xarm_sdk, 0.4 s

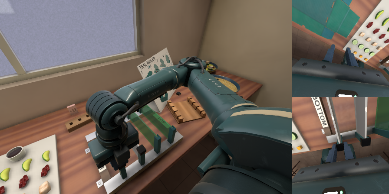R 285 -96 125, 1 0 -100, -1 -100 0, 23. L 342 417 217, 0 0 -100, 30 -95 0, 35. Base. Camera 99 -52 491, 65 -48 -59, -60 -80 0
right.set_servo_cartesian([284.7, -95.9, 124.9, -179.8, -0.4, -0.4])
right.set_gripper_position(174)
left.set_servo_cartesian([341.9, 417.4, 217.3, -179.8, 0.0, 17.4])
left.set_gripper_position(267)
base.move(0.0, 0.0, 0.0)

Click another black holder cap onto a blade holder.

right.set_servo_cartesian([283.6, -96.5, 109.4, -179.8, -0.1, -0.4])
right.set_gripper_position(0)
left.set_servo_cartesian([342.1, 417.4, 217.3, -179.8, 0.0, 17.4])
base.move(0.1, 0.2, 0.0)
